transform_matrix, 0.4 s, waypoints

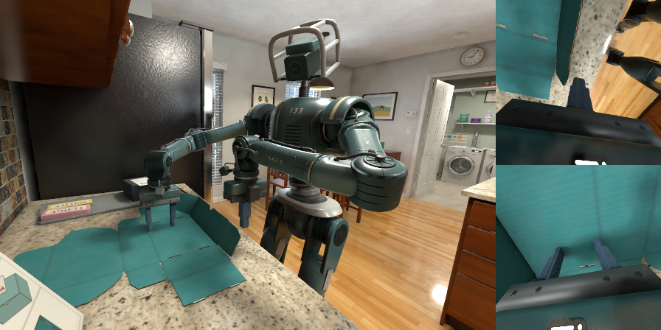R 534 -86 929, 0 0 -100, 100 2 0, 59. L 361 141 990, 0 1 -100, -100 -3 0, 0. Base. Camera 672 625 1266, -54 -82 -19, -84 54 3
right matrix: -0.020 1.000 0.000 0.534 1.000 0.020 0.001 -0.086 0.001 0.000 -1.000 0.929; gripper: 0.059
left matrix: 0.033 -0.999 0.004 0.361 -0.999 -0.033 0.006 0.141 -0.005 -0.005 -1.000 0.990; gripper: 0.000
base: 0.000 0.000 0.000

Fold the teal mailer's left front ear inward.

right matrix: -0.019 1.000 -0.003 0.534 1.000 0.019 0.000 -0.086 0.000 -0.003 -1.000 0.914
left matrix: 0.033 -0.999 -0.002 0.418 -0.999 -0.033 0.006 0.144 -0.006 0.002 -1.000 0.975; gripper: 0.001
